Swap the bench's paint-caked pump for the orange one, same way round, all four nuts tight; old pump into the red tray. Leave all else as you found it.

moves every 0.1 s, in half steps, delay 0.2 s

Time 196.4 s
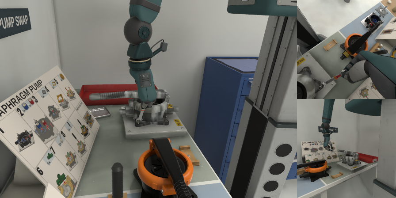C523 R499570409490578561527561426000t517543623i517552624m506546562e523430412

R494488486
R495478470500502502500
R517476466498514506500
R542484471498530510500
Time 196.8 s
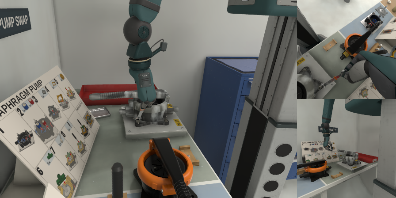C523 R499569408490578561527561426000t517544622i517552624m506546562e523429412

R554490491496542512500
R548496513496552510500
R529498542496562506500
R511502560498568504500
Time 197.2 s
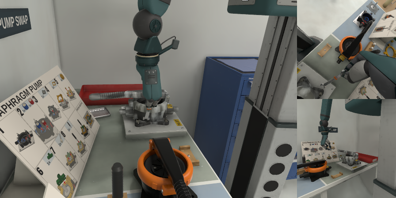C523 R506566402497579561509561422000t517544622i517552624m506546562e527424409

R497512566500560502500
R487524560500544500500
R487524540500522500500
R490518520t502526486
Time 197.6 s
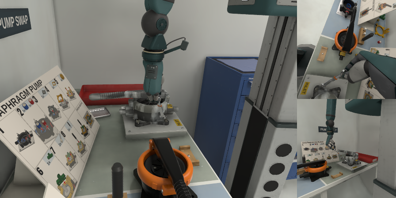C523 R510567413521580556472560425000t517544622i517552624m506546562e524422416

R496510506
hold
hold
hold
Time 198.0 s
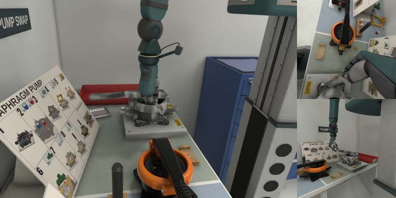C523 R508571418526580554465560428000t517544622i517552624m506546562e520426420

R490520502506504488500
R484534508508508480500
R488534514506508484500
R502522510502496494500
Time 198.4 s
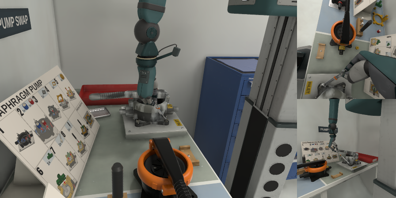C523 R507573419531577555467563430000t517544622i517552624m506546562e520428420

R546510489498454498500
R586500474494412498500
R612496480492390498500
R614494500492386498500
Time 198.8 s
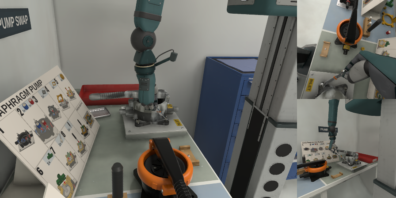C523 R511577418524576561484565426000t517544622i517552624m506546562e518433419

R614494522492384498500
R613494544492384500500
R605492566492384498500
R585490585494386494500
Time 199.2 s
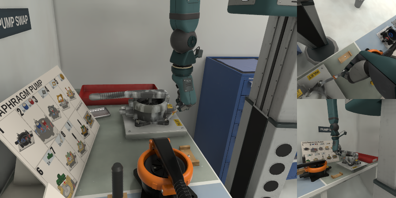C523 R532576419475579556544560434000t517544622i517552624m506546562e526429407

R566492599492392494500
R546494603490400496500
R523496574492430498500
R506498526496472500500
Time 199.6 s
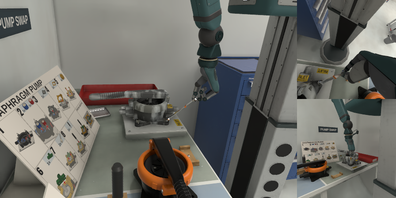C523 R548573435447583518581555482000t516544622i517552624m506546562e524431409

R504490496500496500500
R512482490
R518484474502524506500
R505496444500560514500
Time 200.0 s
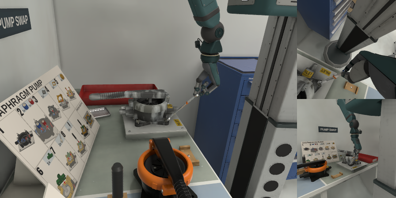C523 R550572441446584505584554498000t516544622i517552624m506546562e518434421

R489504418496588516500
R458506405498604510500
R422504407498616504500
R395500420498620502500
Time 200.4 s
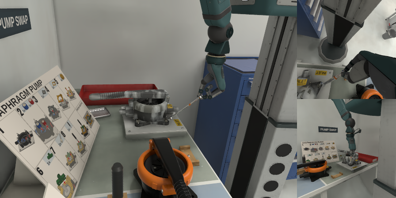C523 R551571432446580525574559469000t517544622i517552624m506546562e527431404

R375500438500622500500
R363500462500622500500
R356500489500622500500
R356500523500620500500
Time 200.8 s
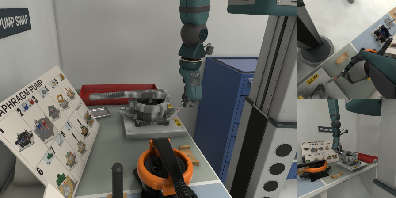C523 R534571416481580557526560424000t517544622i517552624m506546562e529424405

R373500546500612502500
R423498541498572502500
R472500516500528502500
hold
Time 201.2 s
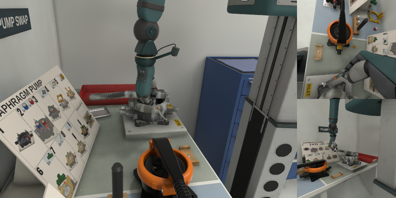C523 R507572418531579552460561431000t517544622i517552624m506546562e520427421

hold
hold
hold
R500500502
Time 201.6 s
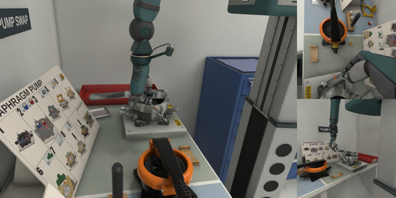C523 R503572420537580548451560437000t517544622i517552624m506546562e518428424

hold
R500500502
hold
hold
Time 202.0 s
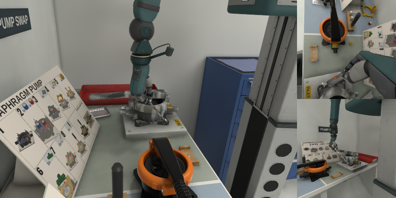C523 R503572420537580548451560437000t517544622i517552624m506546562e518428424

hold
R496512508504498490500
R490524516506496480500
R494528518506496484500
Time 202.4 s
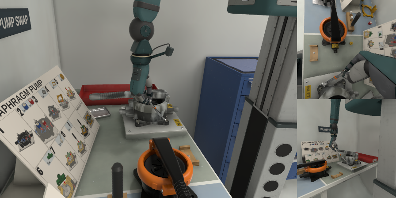C523 R503572421537580548452561437000t517544622i517552624m506546562e518428424

R506522508502490492500
R544510481498452498500
R581500461494408498500
R609494460492384500500
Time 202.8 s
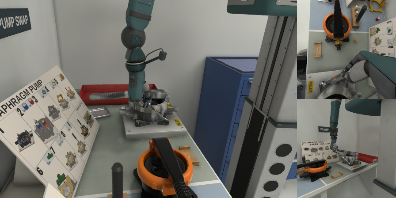C523 R503576424542574552460566437000t517544622i517552624m506546562e516435425

R622492482490378502500
R626492508490376502500
R621492532492378500500
R613492556494378498500
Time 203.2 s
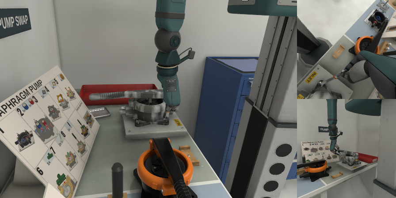C523 R524576417491578561523562425000t517544622i517553624m506546562e523430411

R597492578494380496500
R574490593494388494500
R552492599494396494500t501526486
R531494577494424496500
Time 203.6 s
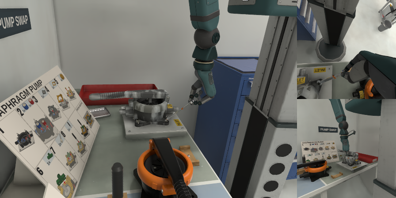C523 R545574429450582530574558466000t517544622i517552624m506546562e527429405

R515496534
R510490500500494500500
R516482490
R516482474502522504500
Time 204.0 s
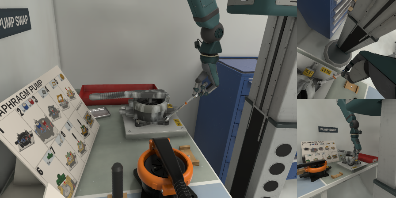C523 R550573441445583504583555498000t516544622i517553624m506546562e518434421

R499494446500560510500
R481502420498588512500
R452504407498606508500
R420502409498616504500
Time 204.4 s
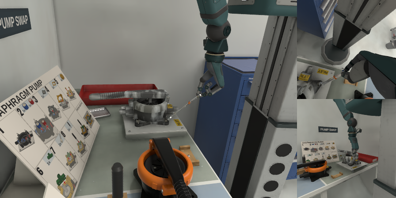C523 R551570433445581520577558476000t516544622i517553624m506546562e524431409

R395500426498620502500
R377500444500620500500
R365500466500622500500
R358502494500622500500
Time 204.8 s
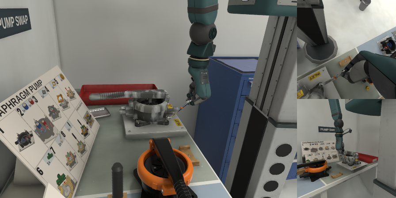C523 R536571418475580555533560427000t516544622i517553624m506546562e531424403

R360500526500622502500
R377500548500610502500
R423500539500572502500
hold
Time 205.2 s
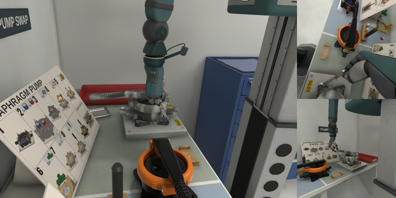C523 R512571417521579557474561425000t516544622i517553624m506546562e522425417

R500500502500504502500
hold
hold
hold
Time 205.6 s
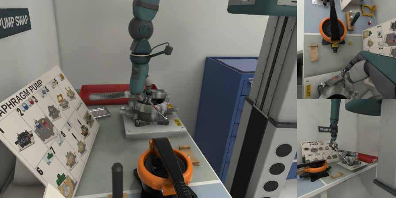C523 R503571421537580548451560437000t516544622i517553624m506546562e518427425

R500498500
hold
hold
R490520506504498488500
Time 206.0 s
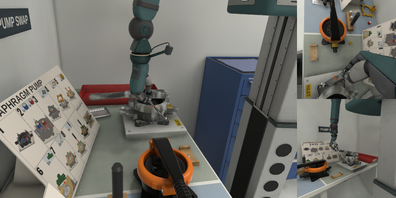C523 R503571421537580548451560437000t516544622i517553624m506546562e518427425

R482534514506498480500
R488536516506500484500
R506524508502492494500
R548508479496450500500
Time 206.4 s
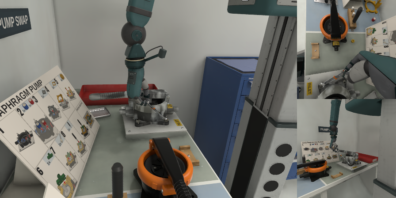C523 R501575423543575550457566438000t516544622i517553624m506546562e516432426

R583496457492406500500
R615494458492382502500
R628492480490376504500
R632492504492376504500
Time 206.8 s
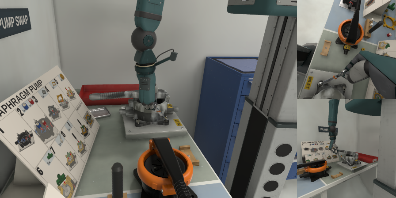C523 R511577419519576562488564424000t516544622i517553624m506546562e518433420

R629492532492376502500
R619494554496376498500
R603494580496376496500
R580494593496388496500
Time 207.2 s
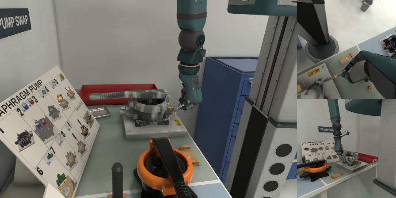C523 R536575420465580549552560439000t516545622i517553624m506546562e527428406

R556494599494398496500
R535496577496422498500
R519496536
R510490502500492500500
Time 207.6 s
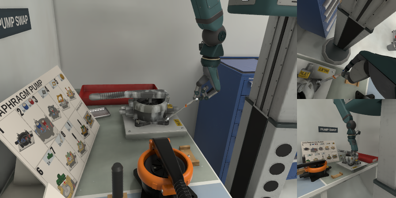C523 R550574438444582509582557491000t516545622i517553624m506546562e521434412

R514482492
R514480478502520502500
R499490450500554506500
R481500420498584510500
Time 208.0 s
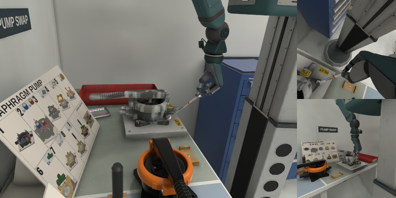C523 R553572439443582505582557497000t516545622i517553624m506546562e519435417

R452502405498604508500
R418500407498616502500
R391500422500620500500
R373500442500622500500
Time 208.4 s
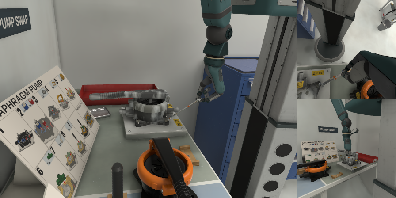C523 R549571426449580532568560457000t516545622i517553624m506546562e530428401

R363500466500622500500
R360500492500620500500
R360500524500620502500
R373502550500614502500
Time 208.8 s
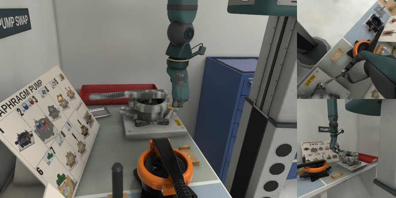C523 R522571414499580561503561420000t515545622i517553624m506546562e527424408

R419500545500576502500
R468500523500532502500
hold
hold
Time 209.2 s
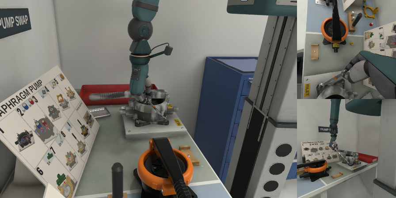C523 R503572421536579549454561435000t515545622i517553624m506546562e518428424

hold
hold
R492516506504500490500
R488532510506498480500
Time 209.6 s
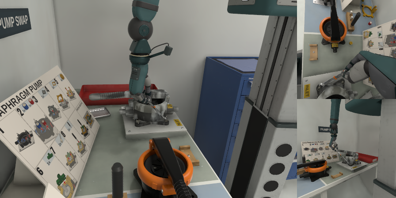C523 R502571421536580548452560436000t515545622i517553624m506546562e518428425

R494534512506498484500
R508522508502492494500
R546506483496452500500
R583498459494408500500
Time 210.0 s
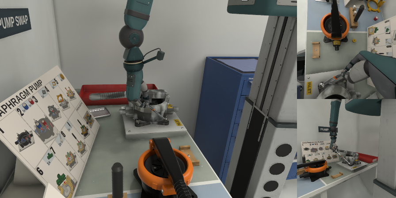C523 R501577423543574551459566437000t515545622i517553624m506546562e516435426

R613494456492384502500
R626492478492378504500
R630490508490376504500
R625492532492378502500
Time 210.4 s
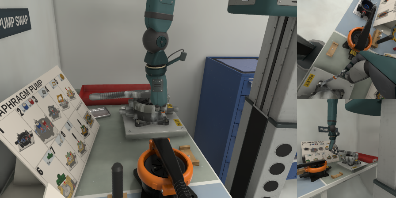C523 R517577417504578563505563422000t515545622i517553624m506546562e521432415

R619496554496378500500
R605496576496380498500
R582494591498388496500
R556494601496396496500
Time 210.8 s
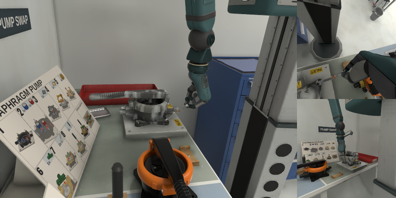C523 R538575422460580544558560444000t515545622i517553624m506546562e528429404

R531494577496424496500t504525487
R515494534498466498500
R508490500500496500500
R516482490
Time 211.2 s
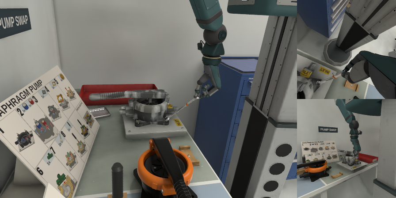C523 R551574440443582504582557497000t515545622i517553624m506546562e519436417

R514482476500522504500
R497492446500558508500
R477500418498586508500
R446502403498606506500
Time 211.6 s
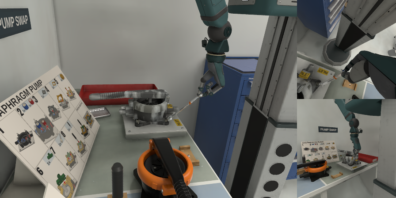C523 R553571436443581511581558488000t516545622i517553624m506546562e521434413

R414502407500616502500
R387500424500620500500
R369500448500622500500
R359500472500622500500
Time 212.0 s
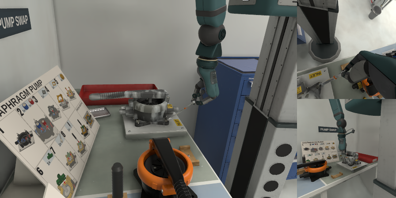C523 R541571419464580548548560436000t516545622i517553624m506546562e532426401

R358500498500622502500
R361500530500620502500
R375500554500612502500
R423500545500572502500
